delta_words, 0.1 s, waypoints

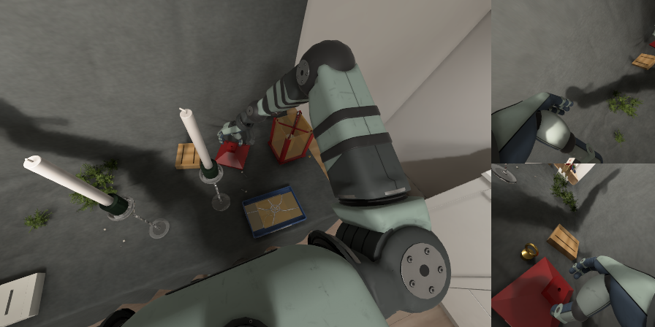R -56 598 456, 1 100 -1, -97 1 25, 58, tips 12 4 104, 20 75 105, 5 75 105, -8 34 55. L -642 166 86, 0 100 0, 15 0 -99, 81, tips 13 10 103, 18 -89 104, 3 -90 105, -11 -90 102. Base. Head -20 59. Camera 686, 0 86 51, 100 0 0

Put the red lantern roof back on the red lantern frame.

R left 2 down 30 tipaway 0 close 20t500512500i500489500m500489500r500500500 L right 0 ccw 1t500500500 B500500500 E501499
